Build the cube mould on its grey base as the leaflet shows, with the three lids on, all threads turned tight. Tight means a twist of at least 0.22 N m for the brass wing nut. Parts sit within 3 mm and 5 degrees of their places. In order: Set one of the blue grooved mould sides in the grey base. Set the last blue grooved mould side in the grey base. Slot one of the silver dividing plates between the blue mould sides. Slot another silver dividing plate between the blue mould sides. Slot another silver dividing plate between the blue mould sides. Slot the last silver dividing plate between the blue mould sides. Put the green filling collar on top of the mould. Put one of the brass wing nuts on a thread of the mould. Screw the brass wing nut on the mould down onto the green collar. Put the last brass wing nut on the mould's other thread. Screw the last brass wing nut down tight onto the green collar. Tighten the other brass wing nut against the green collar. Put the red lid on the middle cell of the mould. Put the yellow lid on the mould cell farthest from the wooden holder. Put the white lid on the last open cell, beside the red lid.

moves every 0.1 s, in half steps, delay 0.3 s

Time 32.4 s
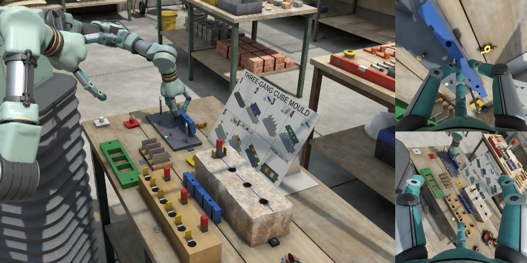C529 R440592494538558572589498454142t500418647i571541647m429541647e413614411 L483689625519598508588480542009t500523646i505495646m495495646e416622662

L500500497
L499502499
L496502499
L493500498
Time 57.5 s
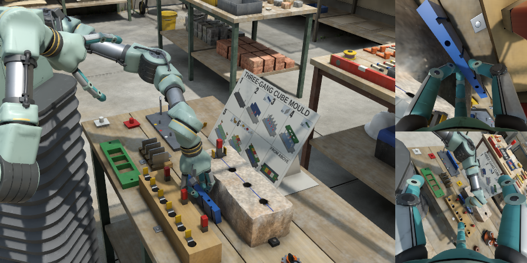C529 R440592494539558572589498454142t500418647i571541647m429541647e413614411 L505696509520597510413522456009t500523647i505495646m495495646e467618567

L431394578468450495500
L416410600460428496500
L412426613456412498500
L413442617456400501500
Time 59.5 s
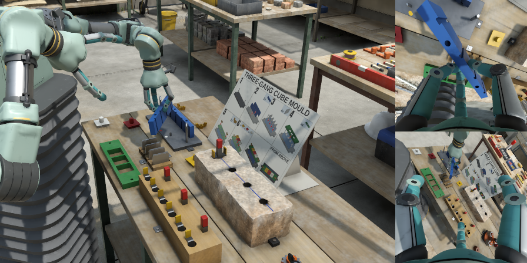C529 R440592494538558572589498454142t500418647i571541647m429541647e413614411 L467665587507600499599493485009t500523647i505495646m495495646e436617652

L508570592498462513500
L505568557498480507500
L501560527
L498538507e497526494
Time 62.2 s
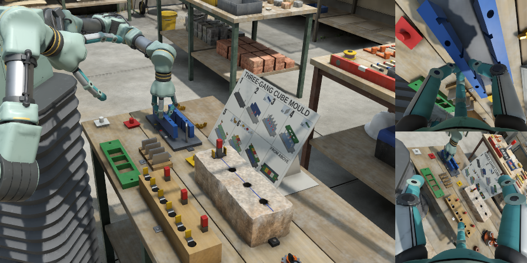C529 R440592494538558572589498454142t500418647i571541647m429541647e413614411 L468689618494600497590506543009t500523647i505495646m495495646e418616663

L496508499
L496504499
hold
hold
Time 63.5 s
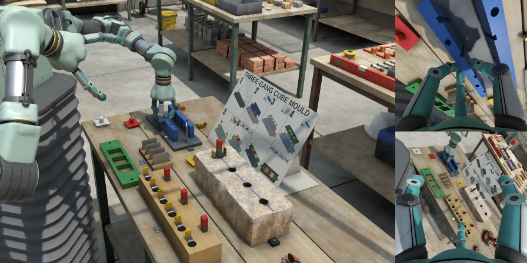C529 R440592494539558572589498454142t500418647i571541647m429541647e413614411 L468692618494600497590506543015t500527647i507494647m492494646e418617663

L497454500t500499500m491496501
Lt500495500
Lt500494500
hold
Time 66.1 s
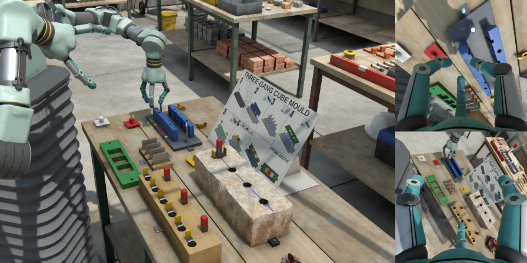C529 R431592511538558572589498454142t500418647i571541647m429541647e404614426 L459682634494600497590507543041t500529646i525486647m476486647e409612680

L501494463501506496500t500490500i495503500m504503500
L506492431503516489500t500495500m504503500
L509488405506530480500t500495500i495503500m505502500
L511482379508554470500t500497500i495503500m505502500
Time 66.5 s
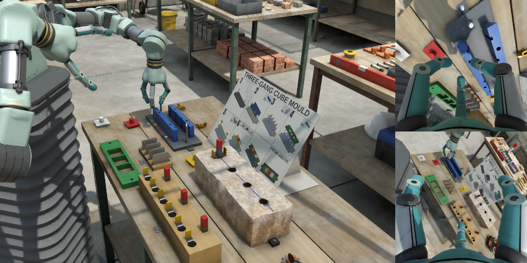C529 R431592509538558572589498454142t500418647i571541647m429541647e404614426 L459682633494600498590506543041t500528646i524486647m476486647e409612680

L514476364509576466500t500497499i496502498m504502498
L514474362509594472500t500489496i487507494m513508494
L514474367510602479500t500497499i496502498m504502498
L514476373510606487500t500494498i492505497m508505497
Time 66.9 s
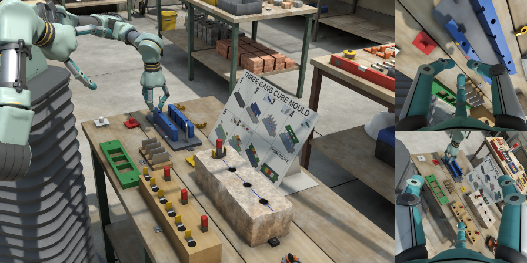C529 R431592510538558572589498454142t500418647i571541647m429541647e404614426 L461681620504600500596496529027t500521647i519489647m481489647e415619675

L514478373511606492500t500505502i506497503m494497503
L517482370511606500500t500505502e595488403
L518484366511602509500e600476387
L520492367511588520500
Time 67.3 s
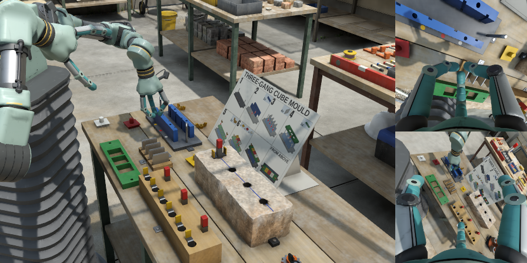C529 R431592510538558572589498454142t500418647i571541647m429541647e404614426 L464677597518598500594483472010t500514644i511494643m489494643e429624663

L517500376511572526500
L513516398509548524500
L509530425507530519500
L505542459
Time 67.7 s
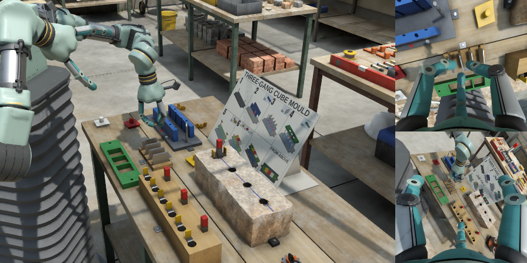C529 R431592510538558572589498454142t500418647i571541647m429541647e404614426 L468674575513599496563489423022t500519646i516491646m484491646e445621645

L500546483501506504500
L497536497
L499520501
R499498501
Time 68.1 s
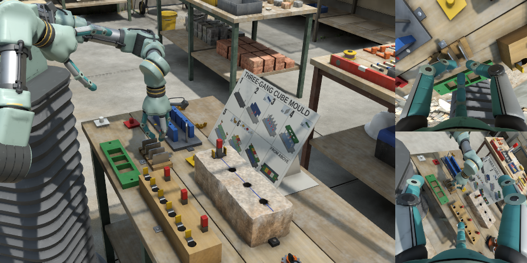C529 R431592509538558572589498454142t500418647i571541647m429541647e404614426 L470679560501600500544500410022t500519646i516491646m483491646e453622629

hold
hold
hold
hold
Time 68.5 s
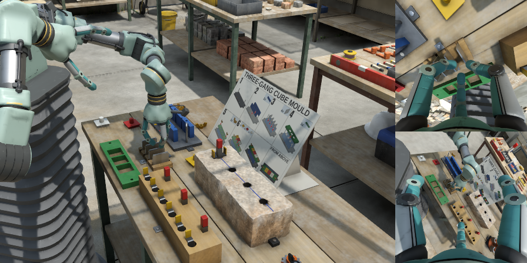C529 R431592510538558572589498454142t500418647i571541647m429541647e404614426 L470684559500600500543500410022t500519646i516491646m483491646e452624628

hold
hold
L497498503
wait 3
L499508501
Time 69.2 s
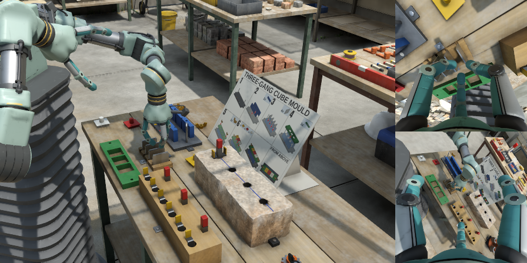C529 R431592509538558572589498454142t500418647i571541647m429541647e404614426 L470684560500600500543500410022t500519646i516491646m483491646e452625628

L500516503
L501528501497498500500
L501530501
L500532500
L499532501
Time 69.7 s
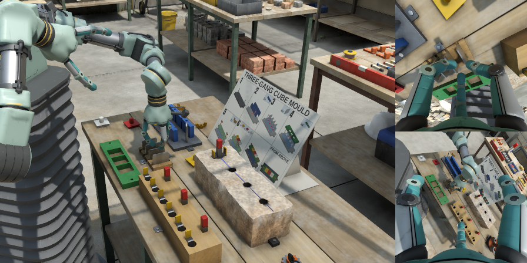C529 R431592509538558572589498454142t500418647i571541647m429541647e404614426 L470686560500600500543500410022t500519646i516491646m483491646e452625628

L497526500
L497520500
L499512499
hold
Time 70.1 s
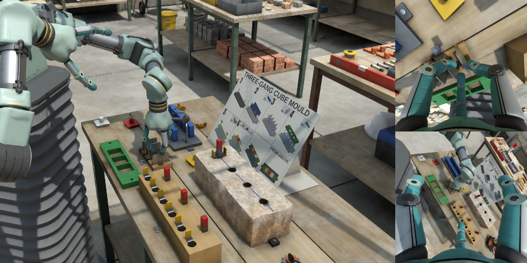C529 R431592509538558572589498454142t500418647i571541647m429541647e404614426 L470692560500600499544499410022t500519646i516491646m483491646e451629628

hold
hold
Lt500496500i497501500m503501500
Li496502500
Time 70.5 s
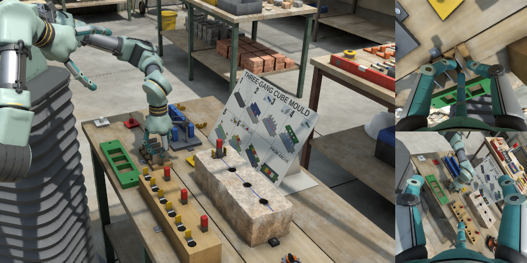C529 R431592509538558572589498454142t500418647i571541647m429541647e404614426 L470694560500600499544499410022t500519646i516491646m483491646e450630628

Lt500495500m503502500
Lt500495500i496502500m503502500
Lt500495500i496502500m503502500
Lt500495500i496502500m504502500
Lt500501500i501500500m504502500
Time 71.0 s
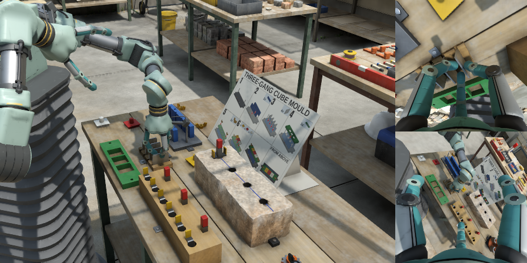C529 R431592509538558572589498454142t500418647i571541647m429541647e404614426 L470694560500600499544499410015t500514646i513492646m486492646e450630628

Lm504503500
Lm504504500
Lm505504500
Lt500486493i485509491m514509490
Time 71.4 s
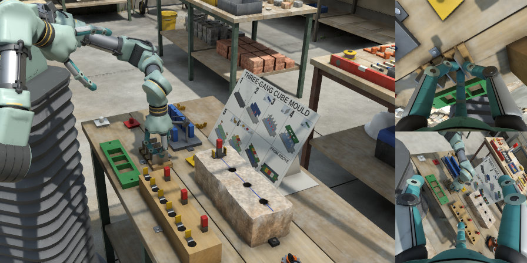C529 R431592509538558572589498454142t500418647i571541647m429541647e404614426 L470694559500600499544499410010t500513647i511493647m489493647e450630628

Lt500474484i471517477m527516476
L499494501t500466475i465521466m533521463
L497476503t500468477i468519468
L499452504500500497500
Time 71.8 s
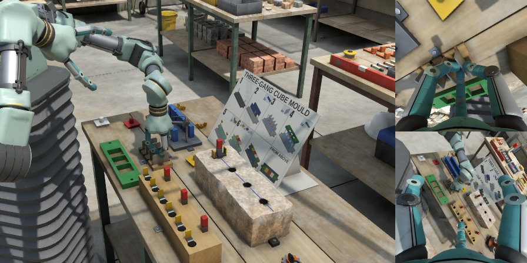C529 R431592509538558572589498454142t500418647i571541647m429541647e404614426 L470694560500600499544499410003t500512646i507495644m496495645e450630628

L500422514497500491500t500470478
L501402530495500483500e501454544
L506394564494500470500e484448579
L509398594494500462500
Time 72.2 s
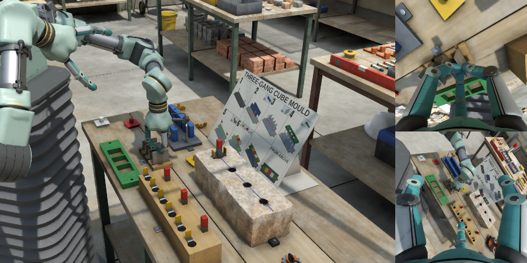C529 R431592509538558572589498454142t500418647i571541647m429541647e404614426 L470690560501600499544499410000t500510645i506495643m497495644e450629628

L516414623498500466500
L520432639502500476500
L524452652507500493500
L527470655510500507500
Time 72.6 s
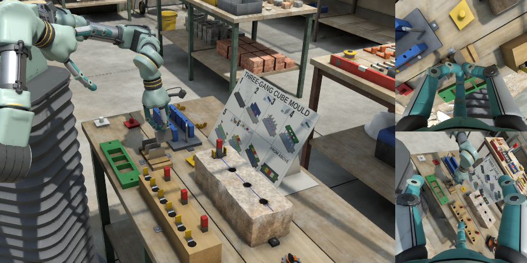C529 R431592509538558572589498454142t500418647i571541647m429541647e404614426 L472673571518598495543488411000t500510645i506495643m497495644e449620640

L528490650508500526500
L527504641505500537500
L523522619502500537500
L517534592499500528500
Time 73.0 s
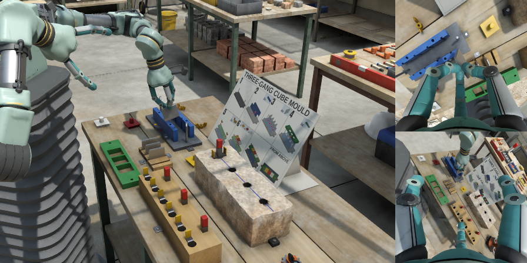C529 R431592510538558572589498454142t500418647i571541647m429541647e404614426 L476666596522598499542489410000t500510645i506495643m497495644e437611660

L509546558500500517500
L502546528
L500534508
L497518500
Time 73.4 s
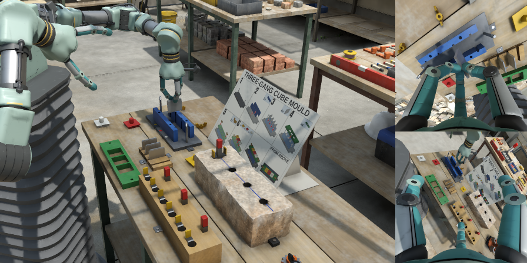C529 R431592510538558572589498454142t500418647i571541647m429541647e404614426 L480670616502600499543499410000t500510645i506495643m497495644e431607667

hold
hold
hold
hold
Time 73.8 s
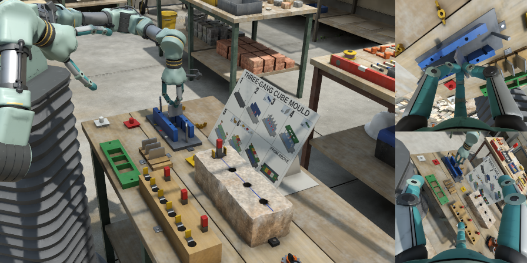C529 R431592510538558572589498454142t500418647i571541647m429541647e404614426 L481676618500600500544500410000t500510645i506495643m497495644e430609667

hold
L497496497
L496494496
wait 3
L499498499
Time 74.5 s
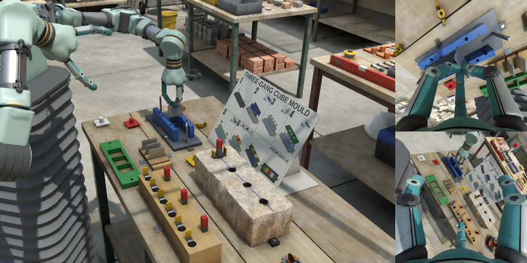C529 R431592510538558572589498454142t500418647i571541647m429541647e404614426 L480676618500600500544500410000t500510645i506495643m497495644e430609667

L500502497506498503500
L500506494508494506500
L500508494510494507500
L499510496
L499510499
L497510500
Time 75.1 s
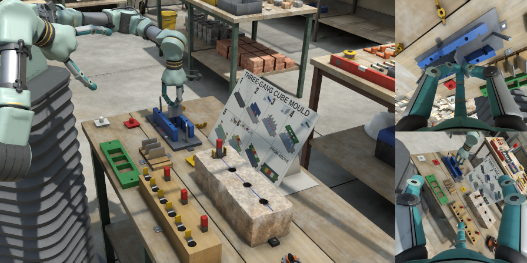C529 R431592510538558572589498454142t500418647i571541647m429541647e404614426 L481677618499600502544502410000t500510645i506495643m497495644e431610666

L497510500
L497510500
L497512500
L497512500
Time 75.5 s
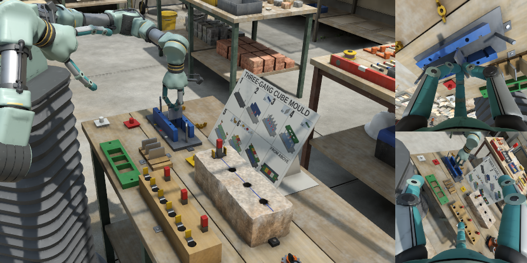C529 R431592510538558572589498454142t500418647i571541647m429541647e404614426 L481679617496600504546506411000t500510645i506495643m497495644e433611664

L497512497
L497510497
L497510497
L497510500
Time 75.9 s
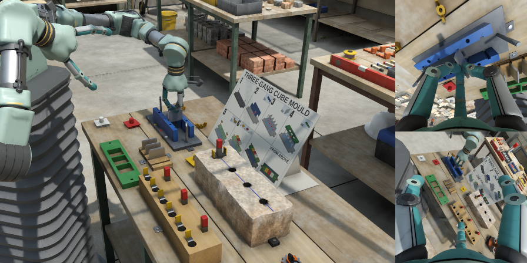C529 R431592510538558572589498454142t500418647i571541647m429541647e404614426 L481682617496600504546505411000t500510645i506495643m497495644e433612664

L497510500
L497512500
L497512497
L497512497
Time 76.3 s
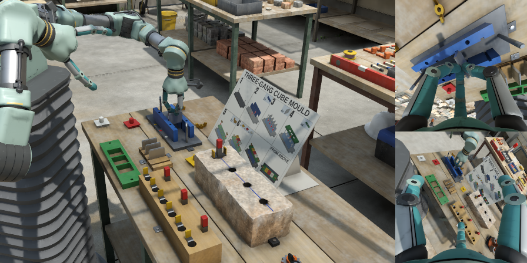C529 R431592510538558572589498454142t500418647i571541647m429541647e404614426 L481684617496600504546505411000t500510645i506495643m497495644e433613664

L499510499
L497510500
L497510500
L496510499
